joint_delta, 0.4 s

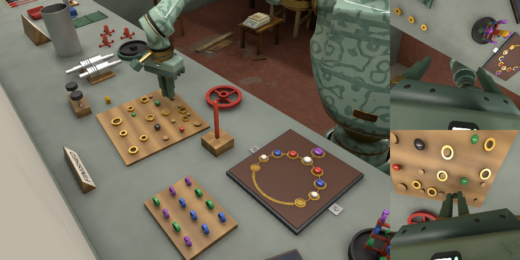R joints 104 95 -100 111 119 -101 46, 370 -505 907, 0 0 -100, 2 -100 0, 13. L joints 121 51 -90 108 153 -127 104, 457 242 1087, 0 0 -100, 0 -100 0, 110. Torso joints 273. Base. Camera 944 49 1450, -58 -47 -66, -57 82 -8

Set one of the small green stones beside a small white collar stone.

R503459566631569411667496 L500500500500500500500500
